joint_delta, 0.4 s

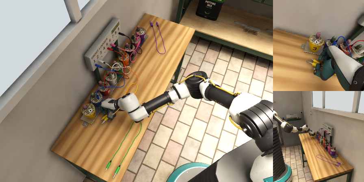R joints -13 54 87 19 -48 89, 399 -609 33, 29 12 -95, 39 -92 0, 5, tips 18 33 105, 18 61 106, 7 43 74, -10 40 65, -21 39 59. Torso joints 429. Base. Camera 450 -130 1064, -22 -46 -86, -90 44 -1

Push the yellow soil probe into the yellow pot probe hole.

R500500500500500500503t500498501i500502501m500501500r500500501l500500500 B500500500
